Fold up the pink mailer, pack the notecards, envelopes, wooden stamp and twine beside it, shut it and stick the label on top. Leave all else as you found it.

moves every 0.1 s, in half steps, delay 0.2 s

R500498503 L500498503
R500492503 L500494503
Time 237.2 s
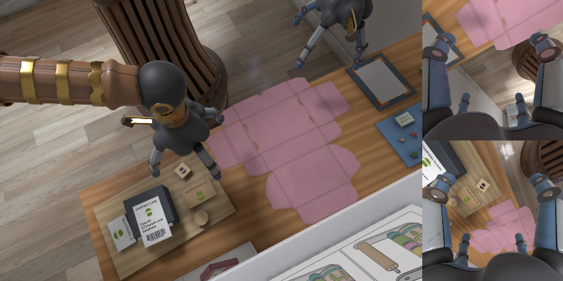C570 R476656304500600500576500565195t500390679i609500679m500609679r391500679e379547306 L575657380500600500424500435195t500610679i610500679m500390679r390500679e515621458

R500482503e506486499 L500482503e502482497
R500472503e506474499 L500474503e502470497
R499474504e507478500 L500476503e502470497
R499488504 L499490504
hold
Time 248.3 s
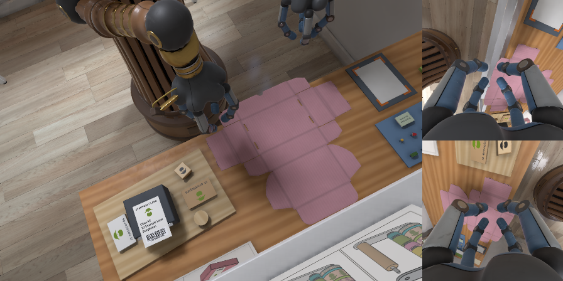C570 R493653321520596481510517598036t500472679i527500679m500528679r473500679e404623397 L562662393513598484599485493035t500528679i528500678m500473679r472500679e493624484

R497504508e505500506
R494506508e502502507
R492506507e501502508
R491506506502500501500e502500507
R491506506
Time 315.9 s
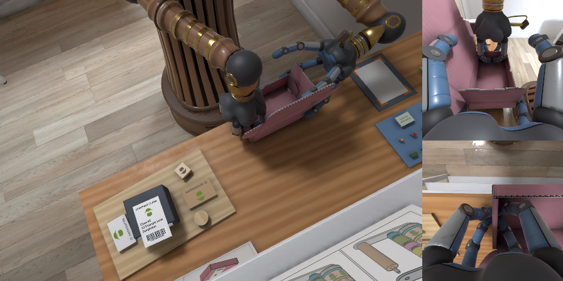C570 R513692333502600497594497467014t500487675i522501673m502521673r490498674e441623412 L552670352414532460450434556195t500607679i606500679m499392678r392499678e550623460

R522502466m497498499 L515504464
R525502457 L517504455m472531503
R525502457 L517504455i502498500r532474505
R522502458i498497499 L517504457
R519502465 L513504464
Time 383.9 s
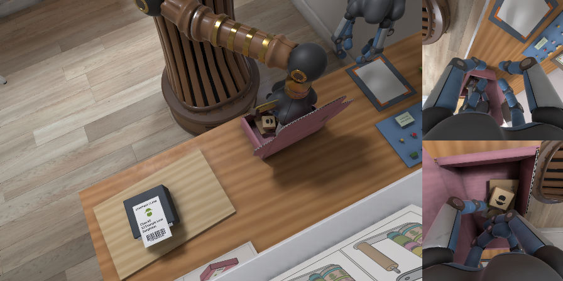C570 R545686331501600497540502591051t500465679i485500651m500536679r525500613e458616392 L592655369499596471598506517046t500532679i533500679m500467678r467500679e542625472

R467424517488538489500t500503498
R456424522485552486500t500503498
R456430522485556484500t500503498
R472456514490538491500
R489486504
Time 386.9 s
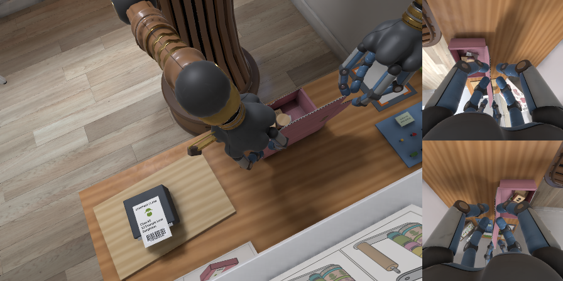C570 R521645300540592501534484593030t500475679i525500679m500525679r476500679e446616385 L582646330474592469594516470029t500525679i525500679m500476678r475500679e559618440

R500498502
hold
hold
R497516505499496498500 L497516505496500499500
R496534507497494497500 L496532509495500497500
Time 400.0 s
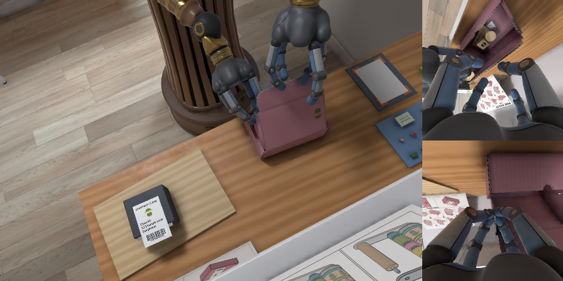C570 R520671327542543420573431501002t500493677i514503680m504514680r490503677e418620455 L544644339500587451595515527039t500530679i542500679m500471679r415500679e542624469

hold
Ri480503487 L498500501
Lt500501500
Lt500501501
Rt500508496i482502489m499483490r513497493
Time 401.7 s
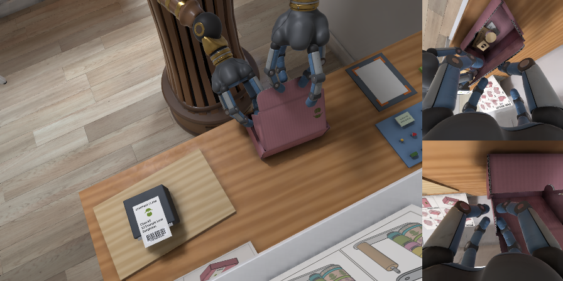C570 R520671327542544420573432501028t500477679i525500679m500525679r477500678e418620455 L544646340500587450595516527039t500529679i542500679m500471679r415500679e543624471

R499500504 Lt500502500
R500500508 Lt500501498
R499496512 Lt500500496
R498494516 Lt500500495
R494488525 Lt500499496
R488482534 Lt500498499
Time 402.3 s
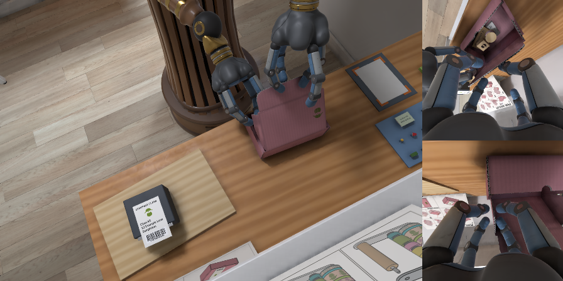C570 R520671328542544420573432501028t500477679i524500679m500524679r476500679e417619456 L544646339500587450595515527040t500531679i542500679m500471679r415500679e543624471

R470480532506500501500 Lt500498504
R450482519513500505500 Lt500492502
R434484503520500509500 Lt500491501
R424486492526500510500 Lt500496502
R444490493523500508500 Lt500505504
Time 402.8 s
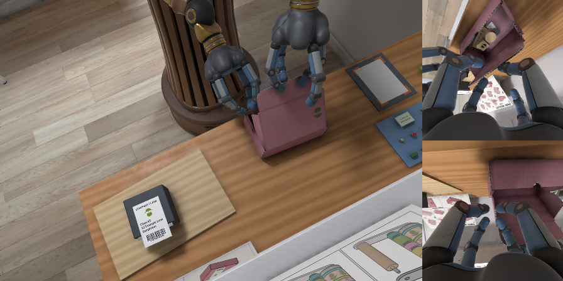C570 R513667335541548423574433498028t500477679i524500679m500524679r476500679e411617462 L544646340500587450595516527037t500527678i542500679m500471679r415500679e543624471

R476494496 Lt500513504
Lt500516501
Lt500510497
Lt500507494
Lt500499493
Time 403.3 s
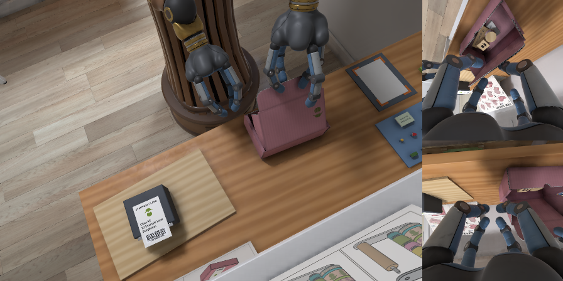C570 R502665334539561431577438488028t500477679i524500679m500524679r476500679e403616459 L544646339500587450595515527043t500533681i542500679m500471679r415500679e543624471

R497500495504496501500i499500500 L499500506500500498500t500491496
R495498476512486503500t500506497i491500496m500491496r509500496 L495506513499498496500t500485500
R496496458519478505500t500502500i498500500m500498500r502500500 L490514518500496492500
R496496448526474504500t500506497i491500495m500491495r509500495 L487520521500494490500
R496494439532468506500t500497502i503500502m500503502r497500502 L486524525501494488500m501499501
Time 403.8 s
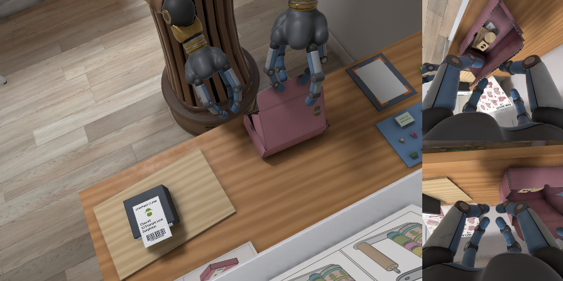C570 R501666332541564435578439489025t500478678i522500678m500522678r478500678e403617455 L544647341502587450595514528039t500529675i542500679m500471679r415500679e543624472

R499492434534464506500t500498501i503500502m500503502 L485526527499494487500m502498501
R508490440532466506500t500497502 L488526524499494487500m503498501
R514492450529472507500 L491526522500494490500m504498501
R521494456527476508500 L493524519500496492500m505498501
R535496459526478510500 L493524519497498495500m505498501
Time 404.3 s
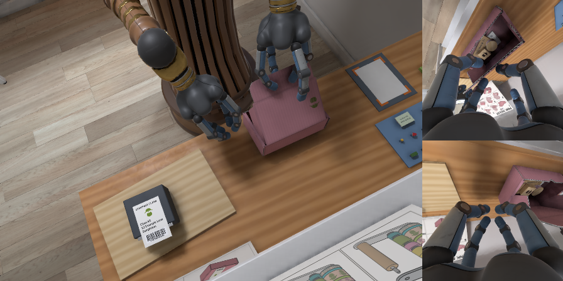C570 R502665317552579468583444497023t500478679i521500679m500521678r479500678e417624431 L541653347514586451594504533033t500523676i542500679m499470679r415500679e545624480

R546496462528480511500 L493524519497498497500m504499500
R552496461528482513500 L494526517497500497500m502500500
R559496461528480513500e598462382 L494528517497500497500m499502499
R563496460529480515500e580450371 L494530517496500499500m497503499
R559496459527482515500e562442371 L494532515496500499500m496504498e518496521
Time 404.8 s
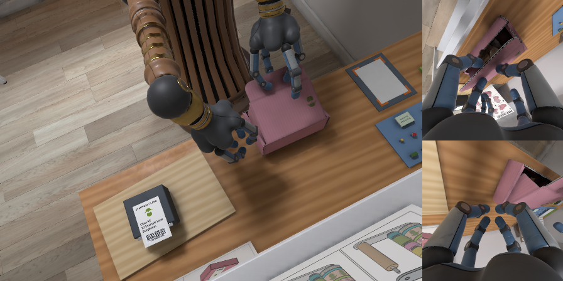C570 R512665306549587500587451501024t500478679i522500679m500522679r478500679e446621405 L539660351519584449594500535035t500523676i542500679m502469679r415500679e548624486

R560496465526482512500e549436380 L495530513497500497500m498504498
R558496471522484511500e547432390 L497528514497500497500m501503499
R564500491516488510500 L495534513494500499500m504501500
R573504513511492507500 L495538513494500499500m507498502
R577508531 L497540512494502499500m509495503
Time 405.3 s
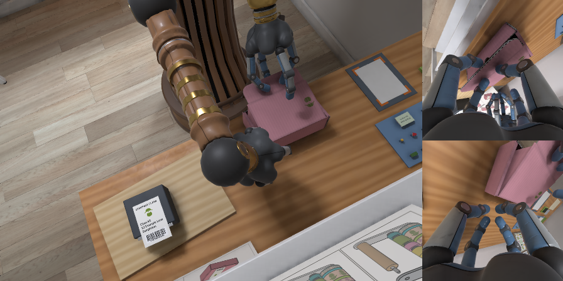C570 R528665297537588531591460506024t500478679i522500679m500522679r478500679e462606372 L538668354521582446593500536030t500522675i542500679m497473677r415500679e552623492

R575508539500500500500 L498540510494502499500m509492503
R561520539 L496528507i498500500m509490504
R544532531 Li495501499m508488504
R529542523 Li491502498m507487504
R519544517 Li489503497m505488503
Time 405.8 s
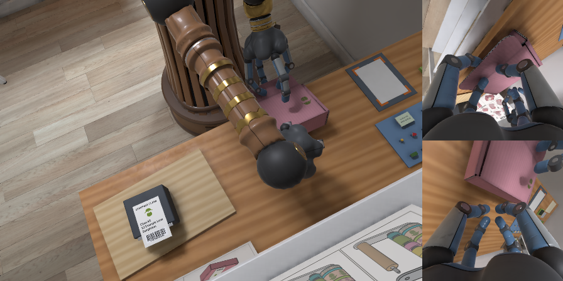C570 R548668304532587538593463507024t500478679i522500679m500522679r478500679e472599367 L537678356521579442594501535032t500523675i545499680m501471679r415500679e554622496

R510528511 Li489503496m503489503
hold
R498498501
hold
hold
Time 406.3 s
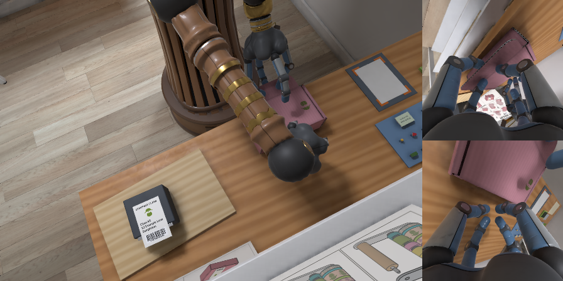C570 R553677307533587537592462507024t500478679i522500679m500522679r478500679e474598368 L537678356521578442594501535036t500523675i537500678m498467680r415500679e554622497

hold
R498502518500496500500
R498506534500494500500
R497510536500494500500
R497510530500494500500
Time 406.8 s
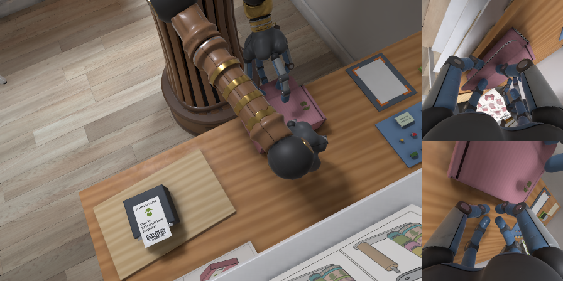C570 R553677310532587538592462509024t500478679i522500679m500522679r478500679e474599369 L537678356521578442594501535036t500523675i537500677m498467680r415500679e554622497

R497510520
R497510512 L498500501502500499500
R497504505 L495496503502496499500
R497504503 L490492508500492498500
L487492513500494498500
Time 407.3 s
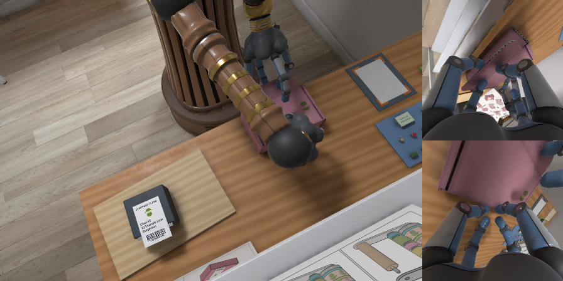C570 R552680315531587539592462512024t500478679i521501678m500522679r478500679e473602373 L537678356522578442593501536037t500523675i536501677m498466680r415500679e554622496

L485496519500496498500i510497502m502510497
Ri501498501 L487498521i516495503m503516494
L489500520499500498500i516495503m502518493
L493506513497500497500i502500501m500506498
L497512505496500499500i494502499m499496502
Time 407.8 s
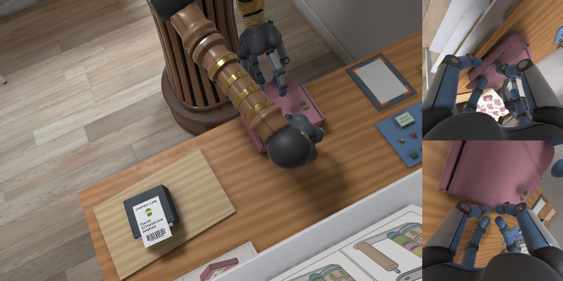C570 R552680315531587539592462511024t500479679i521501678m500522679r478500679e473602373 L534677360525578443592500540029t500523675i547498680m502474677r415500679e554622498

L500508502i492502499m498492503
Ri501497501 Li495501499m498487505
Lm498483506
Lm500482506
Lm502485504
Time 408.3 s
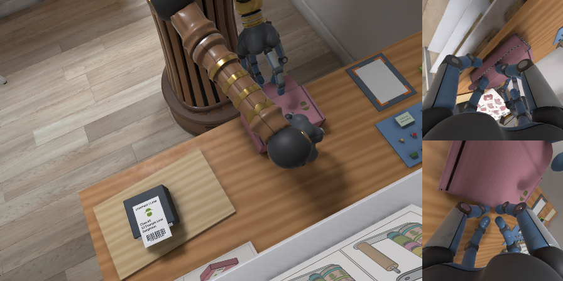C570 R552680315531587539592462511024t500478679i521501678m500522679r478500679e473602373 L534679361526576441592500540032t500523675i543499679m499471678r415500679e555621500

Ri502497502 Lm506493502
Lm508504499
Lm509508497
hold
Ri502496501
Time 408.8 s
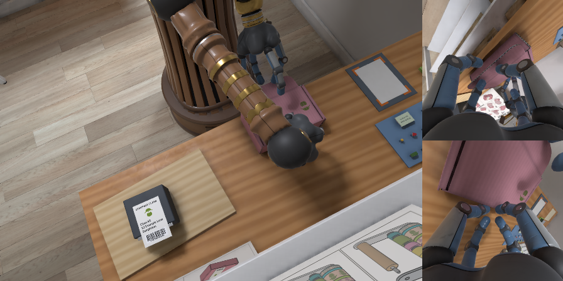C570 R552680315531587539592462511024t500478679i521501679m500522679r478500679e473602373 L534678361525576441592501540042t500523675i543500679m499461682r415500679e555621500

R497502503 L500508502495500495500
R498500501 L500516502482500490500
R498498501 L499520504474500488500
Ri503496501 L499520504470498487500
R498500501i502497501 L501522502471498485500
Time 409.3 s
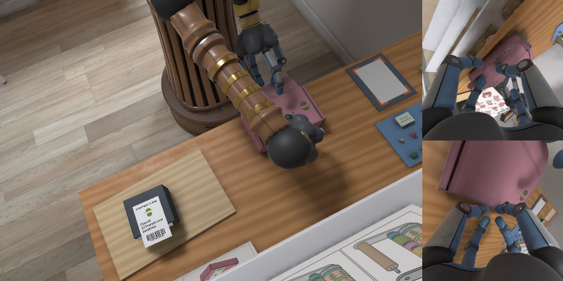C570 R552679315531587539592462511024t500478679i522500679m500522679r478500679e473602373 L534680361528570434592500540036t500523675i543500679m504468679r415500679e555620501

L502524500471500485500
Ri502498501 L502520500476500488500
hold
Ri501499501 Lm503500501
L502502500
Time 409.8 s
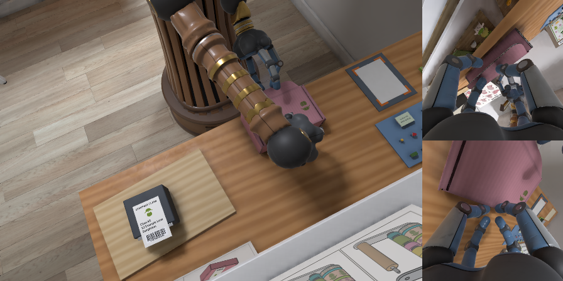C570 R552679315531587539592462511024t500478679i522499679m500522679r478500679e473602373 L534684361534549420592501540035t500523675i543500679m503469678r415500679e556619505

hold
Ri501499500 Li492500501
hold
Li492500501
Li491500501
Li490500500
Ri500499500 Li489500498
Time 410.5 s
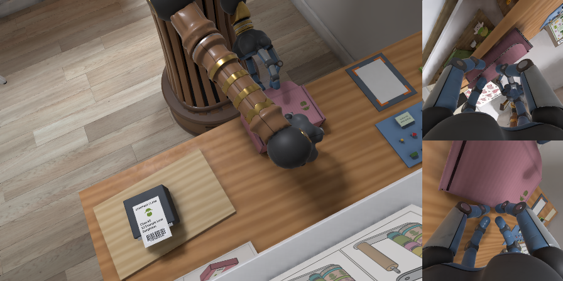C570 R552679315531587539592462511024t500478679i523499679m500522679r478500679e473602373 L533683361534549420592501540034t500523675i535500680m503469679r415500679e556619505

Ri500499500
Ri499500500 Li493501498
Li490501497
Li487501495
Li486501494
